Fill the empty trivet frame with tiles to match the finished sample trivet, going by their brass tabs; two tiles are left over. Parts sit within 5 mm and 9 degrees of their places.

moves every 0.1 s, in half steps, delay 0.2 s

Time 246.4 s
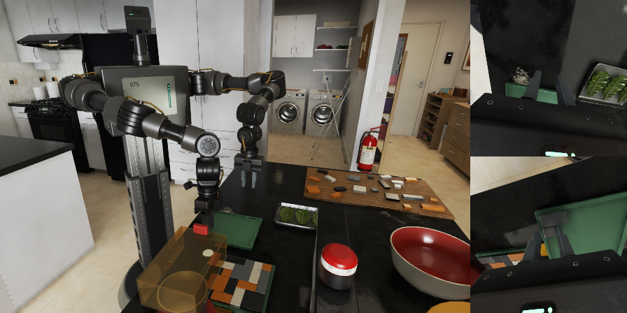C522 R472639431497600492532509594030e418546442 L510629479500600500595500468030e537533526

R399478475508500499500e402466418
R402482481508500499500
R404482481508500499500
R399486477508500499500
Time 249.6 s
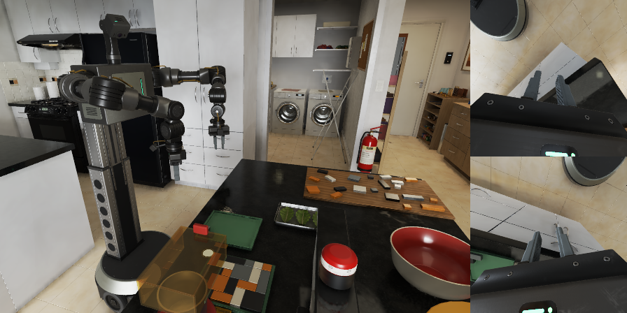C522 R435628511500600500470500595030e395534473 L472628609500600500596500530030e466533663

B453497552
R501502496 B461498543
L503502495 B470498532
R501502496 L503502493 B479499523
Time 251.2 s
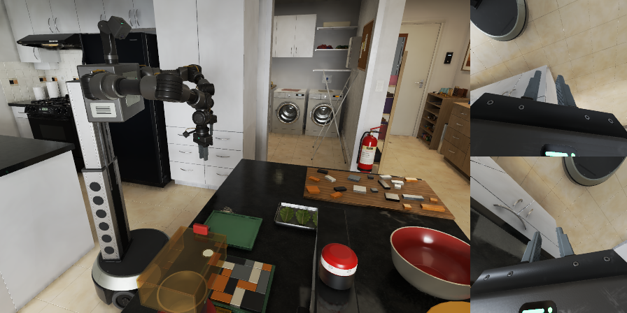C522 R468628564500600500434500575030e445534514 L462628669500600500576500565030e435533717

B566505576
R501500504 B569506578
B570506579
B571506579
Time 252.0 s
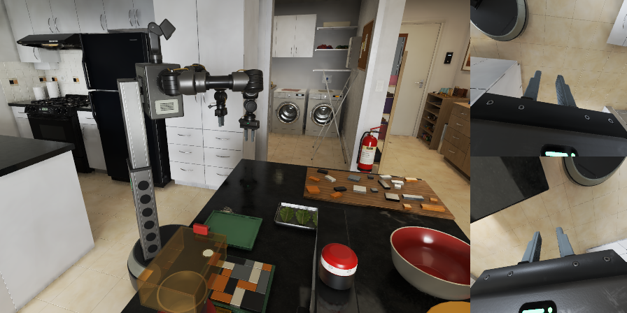C522 R529628643500600500408500539030e531534588 L478628734500600500539500592030e432533766

B565505570
B560505564
B556504559
B551504554
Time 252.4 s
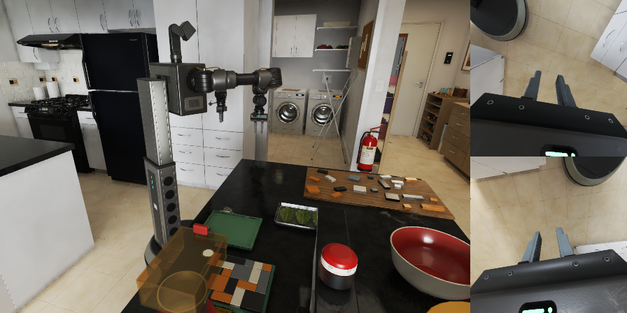C522 R544629683500600500402500521030e553534624 L476629763500600500521500598030e426533782

B545503548
R497498496 B540503542
L499498496 B534502535
R499498496 B526502527
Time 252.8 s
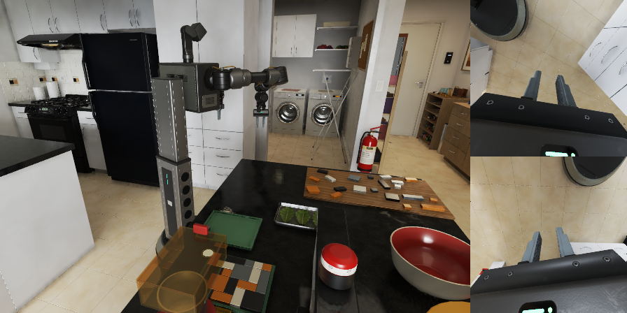C522 R550628722500600500400500503030e572534671 L469629789500600500504500600030e416533801

B519501518
B511501510
R501498492 L501496494 B505501504
B503501500
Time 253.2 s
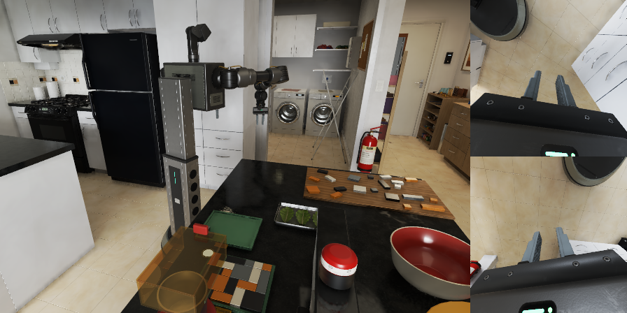C522 R551629735500600499400500497030e575534685 L467629798500600500498500600030e413533806

R499498496 B506501495
B511501489
B516501482
B521501474
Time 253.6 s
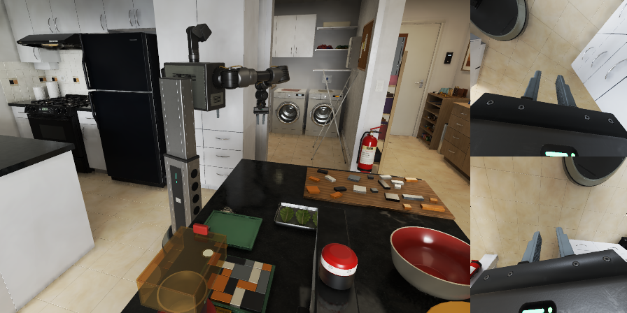C522 R553628735500600500400500498030e578534687 L469628799500600501498499600030e416533809

B526500467
B531500460
R504500497 L504500497 B535499454
L504500499 B539498450
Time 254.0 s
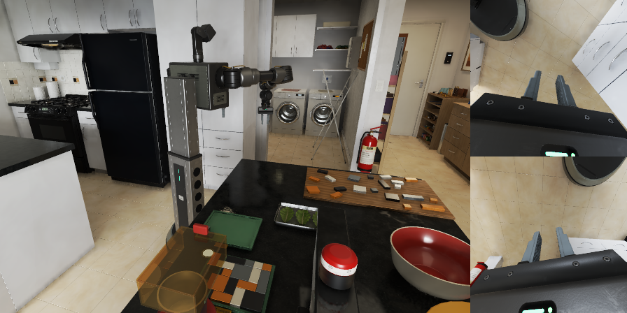C522 R563628736500600500400500504030e583534686 L482628804500600500504500600030e426533816

R502502498 B543498445
B547497443
B551497439
R502500500500502500500 B554496436
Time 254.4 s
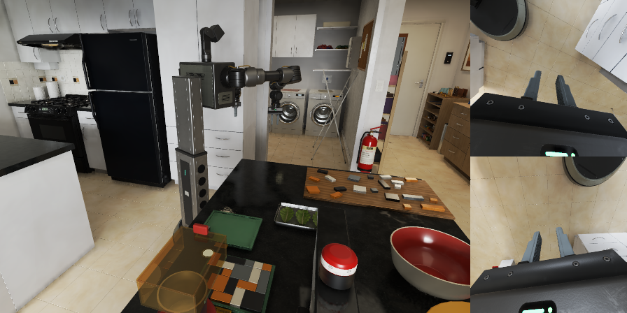C522 R581628732500600500401500516030e595534681 L510628810500600500516500599030e455533827

B557495433
L504500497 B561495431
B563495432
B565494430
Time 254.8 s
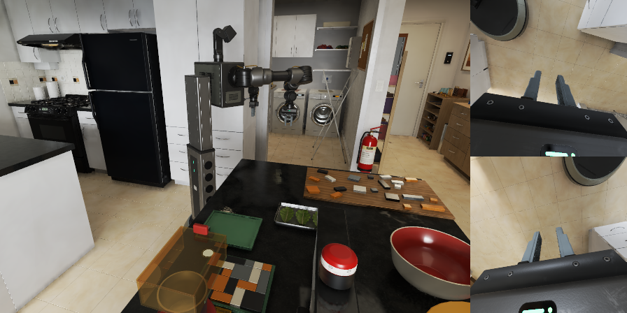C522 R610628721500600500407500536030e614534666 L555628811500600500536500593030e510533840

R500500498 L500500500 B568494427
B570494428
B571494428
B572493427
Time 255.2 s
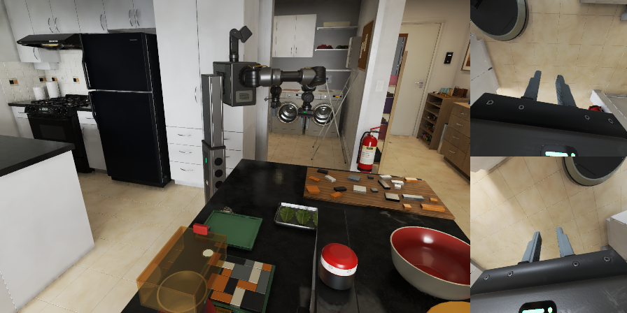C522 R633628706500600500415500553030e626534653 L597628804500600500552500585030e550533842

B573494427
B573494428
B573494427
L498498498500502500500 B574493424
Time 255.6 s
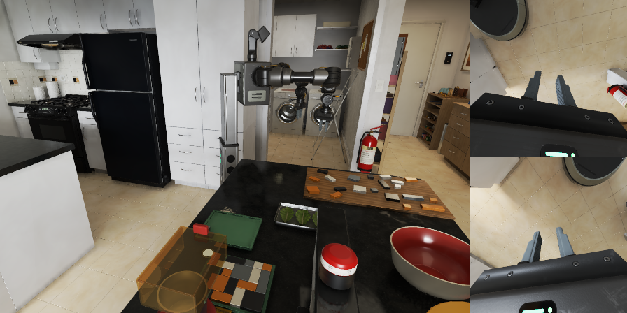C522 R659628682500600500429500570030e639534633 L645629786500600500570500572030e607533833

R499500496 B573494426
B572494428
B570494430
B570494429
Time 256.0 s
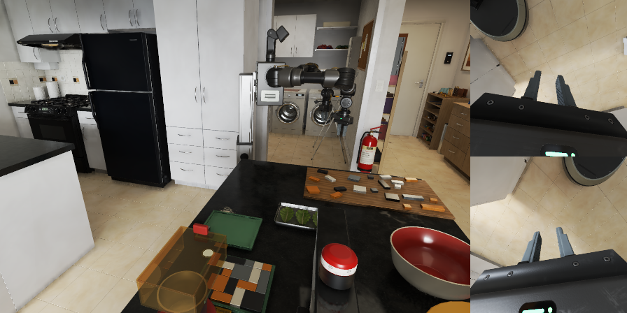C522 R679628653500600500447500585030e648534609 L689629758500600500585500553030e662533812

B568495433
B566495435
B564495437
B562495439
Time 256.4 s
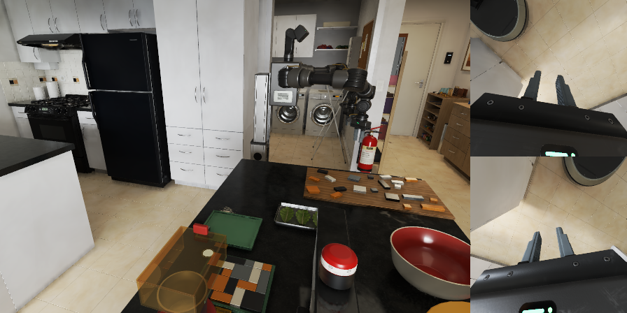C522 R691628622500600500466500594030e652534586 L723628722500600500594500534030e709533781

B558496444
R498500500 B555497448
B553497451
B550497453
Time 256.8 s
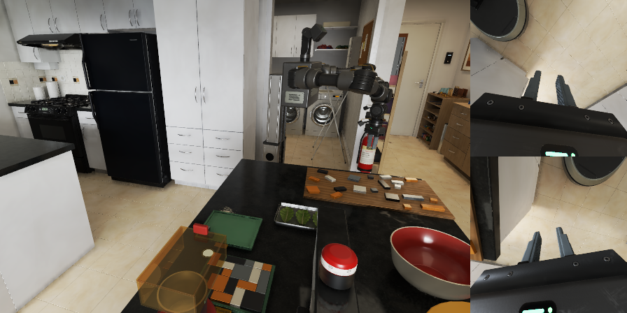C522 R696629589500600500487500599030e649534560 L748629680500600500599500513030e751533735

B546498457
B542498462
L498498502 B538499466
R498496502 B534499469
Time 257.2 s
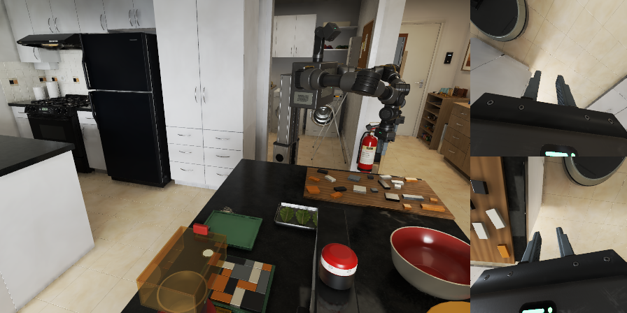C522 R696629570500600500499500600030e646534548 L759629653500600500600500500030e767533710

B529499474
B524499478
L498500502500498500500 B520500484
R501498504500498500500 L499498504 B516500487
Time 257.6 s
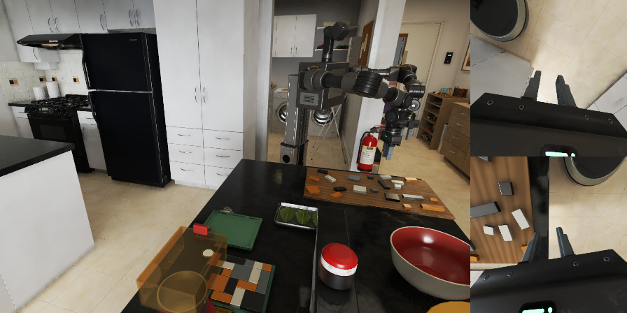C522 R693628553500600500510500599030e641534535 L766628629500600500599500489030e782533682

B511500491
B506500494
B503500494
B503500485
